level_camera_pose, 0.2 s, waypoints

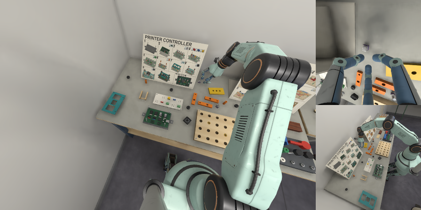R 349 611 521, -28 96 6, 74 25 -63, 24, tips 0 -20 147, 17 10 146, -18 10 147. Base. Camera 669, 0 89 45, 100 0 0
R587653380472596506574525437024t500500500i500500500m500500500 B500500500

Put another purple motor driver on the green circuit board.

R585655384474596511568526431024m500501501
